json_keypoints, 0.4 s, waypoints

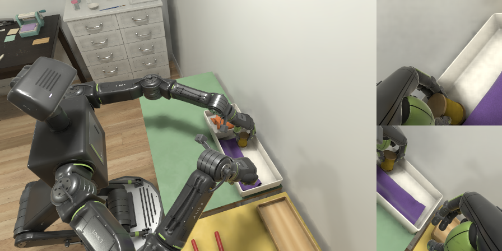R 533 -309 955, 0 0 -100, 99 17 0, 22, tips 15 28 124, 24 66 125, 6 65 125, -10 40 66, -21 39 60. L 684 -85 834, 9 -3 -99, -93 35 -10, 18, tips 14 -28 124, 24 -61 125, 6 -60 125, -10 -43 56, -22 -42 51. Base. Camera 315 -593 1619, 15 63 -76, 96 -29 -5
{"right": {"points": [532.9, -308.7, 1074.5, 512.0, -312.3, 954.5, 553.8, -305.1, 954.5], "thumb": [14.8, 28.1, 124.4], "index": [23.7, 65.6, 125.2], "middle": [6.1, 65.4, 125.3], "ring": [-9.8, 40.1, 65.8], "little": [-21.1, 38.9, 59.5]}, "left": {"points": [672.8, -81.3, 953.5, 666.5, -78.9, 832.3, 701.6, -92.0, 836.0], "thumb": [14.2, -28.3, 124.0], "index": [23.9, -61.4, 125.0], "middle": [6.1, -60.5, 124.7], "ring": [-10.2, -42.8, 56.2], "little": [-22.2, -42.0, 51.0]}, "base": [0.0, 0.0, 0.000]}

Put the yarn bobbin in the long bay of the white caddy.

{"right": {"points": [532.7, -310.6, 1073.3, 511.6, -313.6, 953.3, 553.5, -306.4, 953.3], "thumb": [15.0, 27.3, 124.3], "index": [23.9, 65.0, 125.6], "ring": [-9.9, 40.2, 65.4], "little": [-20.8, 38.8, 59.4]}, "left": {"points": [671.4, -81.9, 953.0, 672.3, -82.1, 832.5, 693.6, -90.0, 834.8], "thumb": [14.5, -39.4, 121.1], "index": [22.7, -56.2, 123.9], "middle": [6.5, -55.3, 122.8], "ring": [-10.5, -42.3, 56.0], "little": [-21.8, -42.1, 50.9]}}
